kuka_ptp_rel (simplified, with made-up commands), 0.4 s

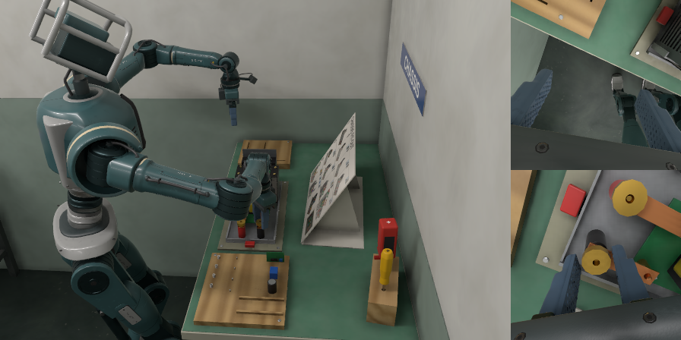R joints 75 35 -95 94 -103 77 -131, 460 -142 56, -1 0 -100, -21 98 0, 33. L joints 102 49 -105 84 -82 84 -160, 524 298 215, 0 0 -100, -24 -97 0, 84. Torso joints 448. Base. Camera 44 -1335 995, 28 81 -51, 94 -35 -4

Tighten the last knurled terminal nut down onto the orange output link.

R: PTP_REL {A1 1.34, A2 -0.42, A3 -1.88, A4 0.06, A5 0.72, A6 -0.93, A7 -31.54}
R: GRIP(2.0)
